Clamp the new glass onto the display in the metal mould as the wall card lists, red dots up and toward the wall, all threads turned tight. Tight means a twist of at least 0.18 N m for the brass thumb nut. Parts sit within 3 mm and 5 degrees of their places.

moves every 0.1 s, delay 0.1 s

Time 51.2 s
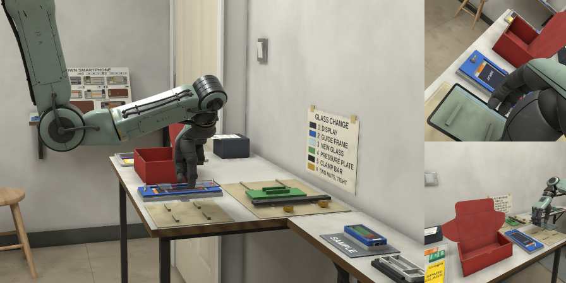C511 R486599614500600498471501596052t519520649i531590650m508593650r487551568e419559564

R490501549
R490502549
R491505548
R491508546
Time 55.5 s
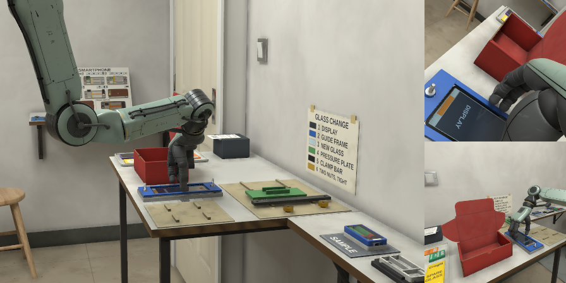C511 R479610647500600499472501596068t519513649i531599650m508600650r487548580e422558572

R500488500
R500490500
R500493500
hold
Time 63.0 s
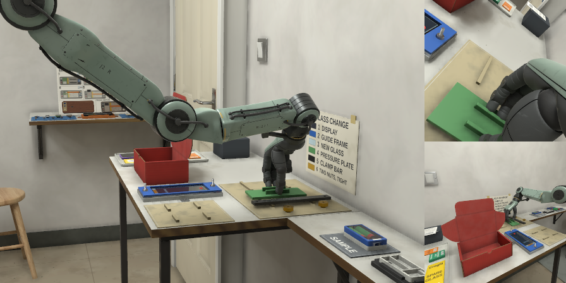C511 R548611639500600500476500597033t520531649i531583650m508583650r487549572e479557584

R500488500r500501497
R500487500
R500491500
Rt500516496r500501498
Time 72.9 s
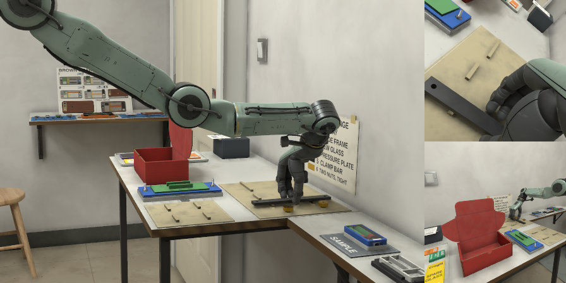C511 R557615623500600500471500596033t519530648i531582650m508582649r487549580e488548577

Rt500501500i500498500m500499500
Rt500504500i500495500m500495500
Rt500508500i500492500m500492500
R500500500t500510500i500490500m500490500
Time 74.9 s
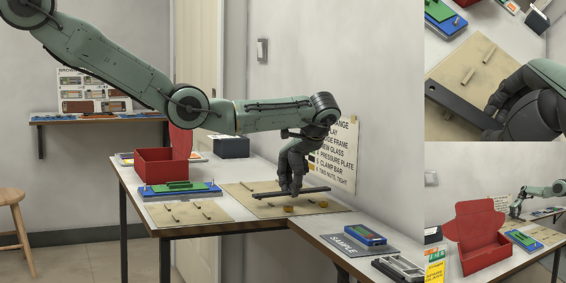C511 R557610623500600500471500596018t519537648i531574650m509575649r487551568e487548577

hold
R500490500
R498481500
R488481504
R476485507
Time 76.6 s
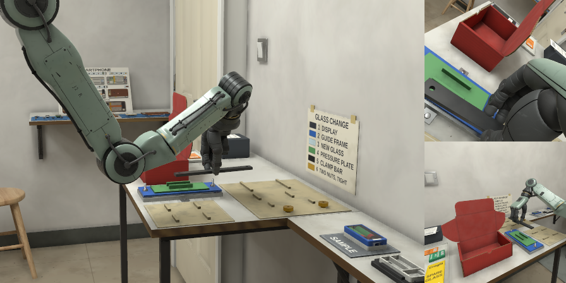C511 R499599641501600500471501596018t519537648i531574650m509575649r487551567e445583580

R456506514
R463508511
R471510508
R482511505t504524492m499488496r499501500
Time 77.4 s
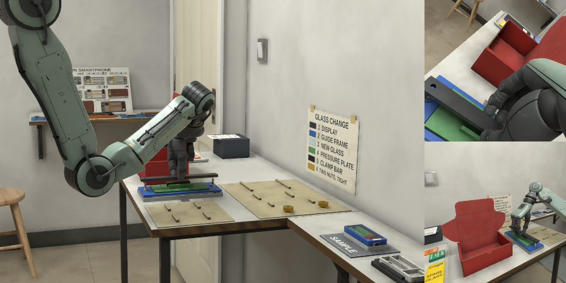C511 R479605647500600500471500596018t520537648i531574650m509574650r486552567e430589577

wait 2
R500500500
R500501500500501500500
R500502500
R500503500
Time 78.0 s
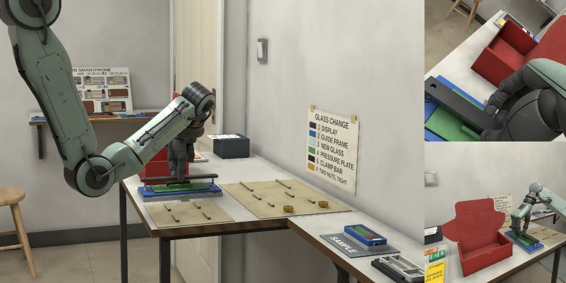C511 R479606647500600500472500596018t520537648i531574650m509574650r486552567e430589577

R500504500
R500504500
R500504500
R500503500500500499500
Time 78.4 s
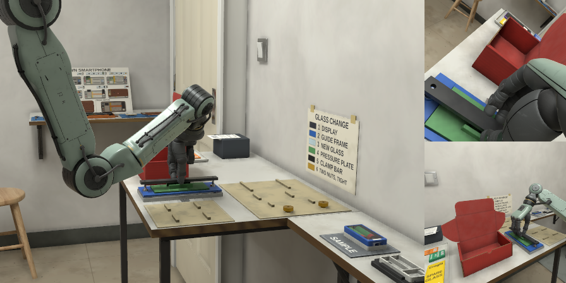C511 R479608647500600500472500596018t520537648i531574650m509574650r486552567e429589577

R500499500500500500500
hold
hold
hold
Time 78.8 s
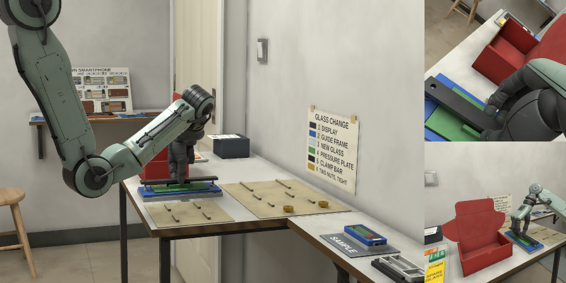C511 R479608647500600500472500596018t520537648i531574650m509574650r486552567e429589577

hold
R500500500
Rt502515496i498492498m499493498
Rt500503500i500499500m500499500
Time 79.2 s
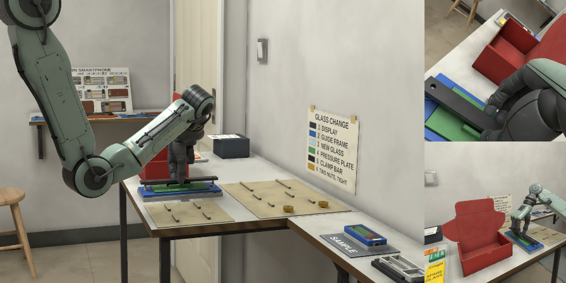C511 R479608647500600500471500596018t520537648i531574650m509574650r486552567e429589577

R500500500500500499500t500499500i500501500m500501500
hold
Rt500500499i500501499
Rt500499500i500502500m500502500r500500501
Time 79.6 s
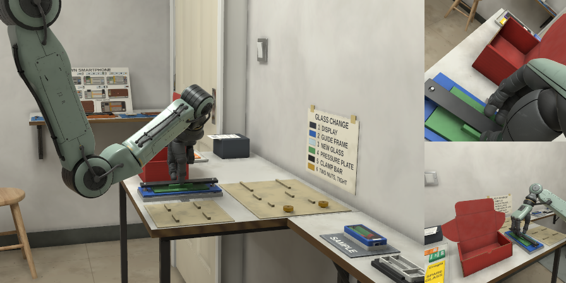C511 R479608647501600500471500596020t520536648i531575650m509575650r486552567e429589576

Rt500495500i500506500m500506500r500498505
Rt500494500i500507500m500507500r500499506
Rt500496500r501499506
Rr501499506
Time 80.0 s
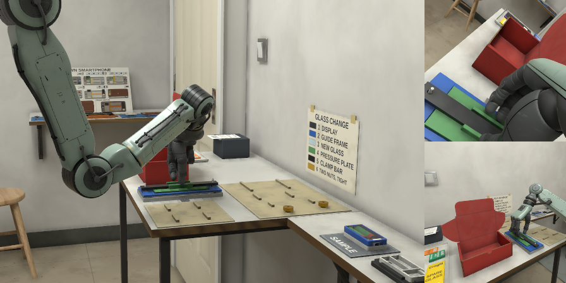C511 R479608647501600500471500596033t520530648i531582650m509582650r486550573e429589576

Rr500499505
Rr500499504
Rr500499503
R500498499
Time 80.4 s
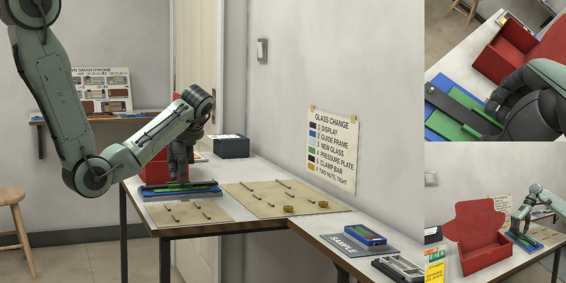C511 R479608647501600500471500596034t520530648i531583650m509583650r486549579e429589576

R500496499
R500495500
R500495500
R500496500
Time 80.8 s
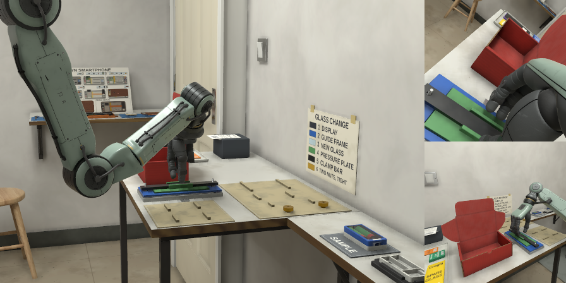C511 R479606647501600500471500596034t520530648i531583650m509583650r487548580e430589577

R500497500
hold
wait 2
Rt500497501i499504501m499497498
Rt500486503i497517503m498484487
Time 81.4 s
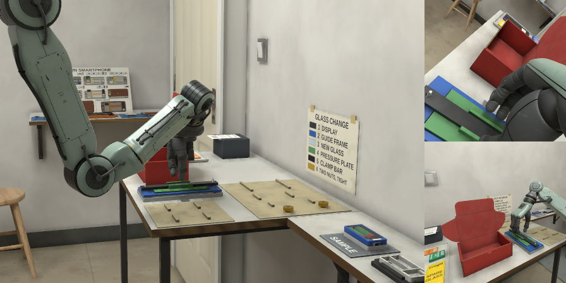C511 R479605647501600500471500596034t520530648i531583650m509583650r487548580e430589577

Rt500471502i494530502m498471466
Rt500467499i491533498m500475451
Rt500472496i492524495m501490459
Rm501498479
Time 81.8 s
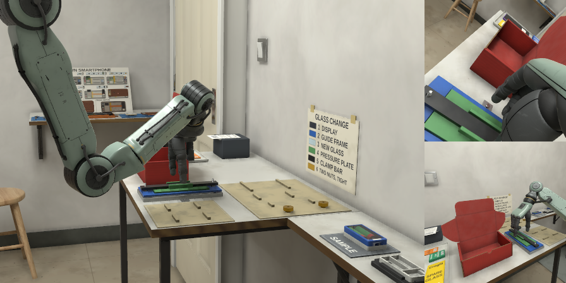C511 R479605647501600500471500596067t520498650i523617651m507552606r487548580e430589577

Ri498505498m501498492
Rm500499495
Rt500499500
Rt500504501i499496501
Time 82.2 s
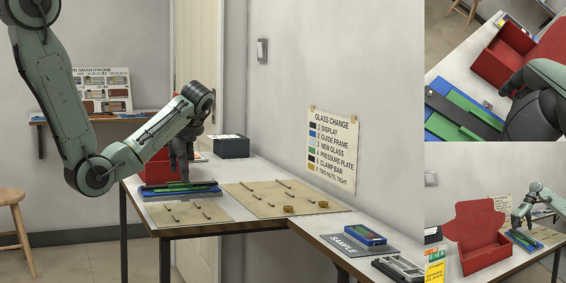C511 R479605647501600500471500596082t519488647i520625648m508552591r487548580e430589577

R505496499500503500500t500509501i499489502
R513490496500507501500t500512501i499487502
R525487492500512501500t500512500i500487500
R536489489500517500500t500511500i500489500
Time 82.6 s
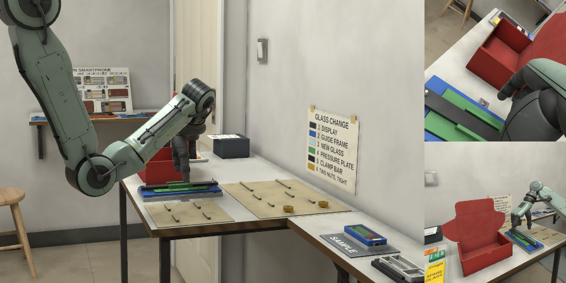C511 R483602645500600500479500598066t520498649i519613650m508552590r487548580e433588577

R543492487500520500500t500511500i500490500
R547494486500521500500t500511500i500490500
R550495485500522499500t500511500i500489500
R551497484499523499500t500511500i500489500
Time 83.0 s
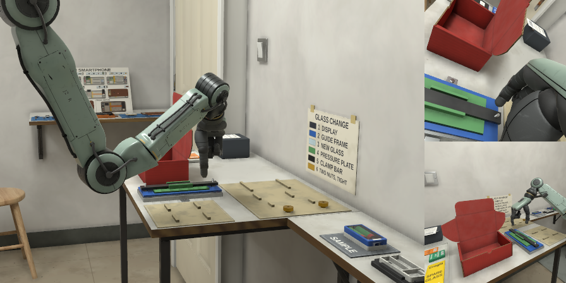C511 R503599639499600500510500600045t520512649i519599650m508552590r487548580e441586577

R551498484499523499500t500510500i500490500
R551499485500522499500t500508500i500495500
R551500485500522499500t500502500i500496500
R551501484500523499500t500502500
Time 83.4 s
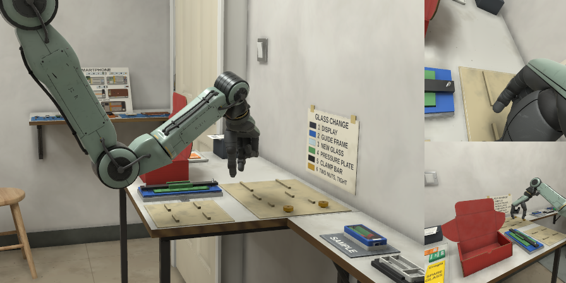C511 R526598632499600500543500590028t519523649i519589650m508552590r487548580e449582576

R550502485500523499500t500502499i500494499m500500499r500500499
R550503485499523498500t500499500i500499500m501500500r500500499
R551503485499523498500t500501500i500499500m500501500r500501500
R550505485500522499500i500501500m500500501r500500501
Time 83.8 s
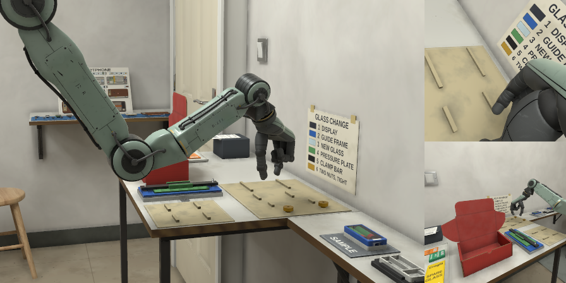C511 R549599625499600500572501570026t519524648i520586650m508552589r487548579e458577577

R550507485500522499500
R550509485499523498500
R543512487499520498500
R533515491500517498500
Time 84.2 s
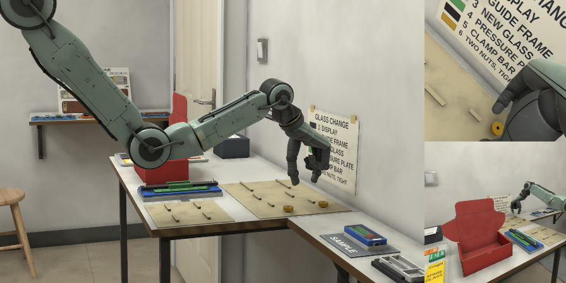C511 R571602618499600500591501542026t520525649i520587650m508552590r487548580e468569578

R519517495500511498500
R506516498
R500511500499501499500
hold
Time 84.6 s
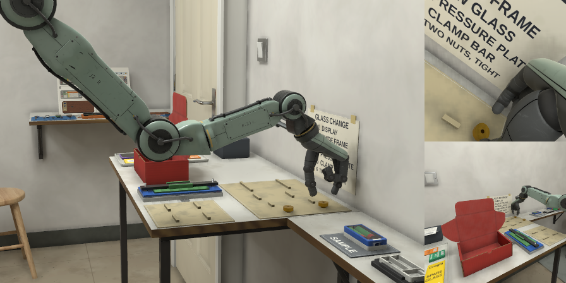C511 R578609616499600500596500529026t520525649i520587650m508552590r487548580e469568579

R500501501
hold
hold
R500503500
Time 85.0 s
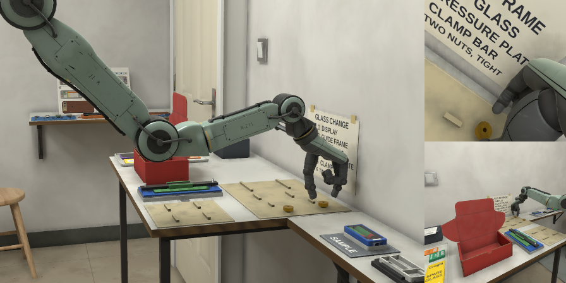C511 R578610616500600500596500529026t520525649i520587650m508552590r487548580e469568579

R499508500
R499510500
R500510500
R500509500501500500500
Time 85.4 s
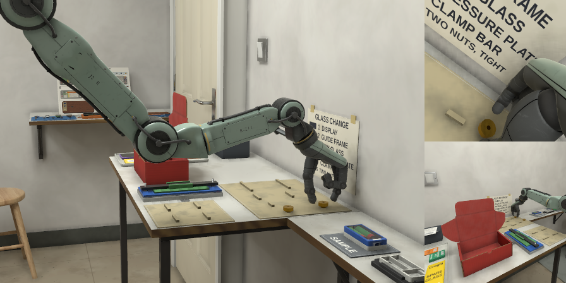C511 R578614616500600500596500529025t520525649i520587650m508552590r487548580e469568579

R500507499
R500504499
hold
hold
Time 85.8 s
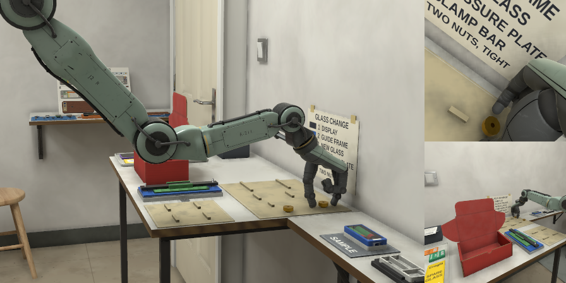C511 R578616616500600501596500529026t520525649i520587650m508552590r487548580e468569578

Rt500502500i500499500
Rt500506500i500495500
Rt500509500i501492500
Rt500511500i501489500
Rt500511500i501489500
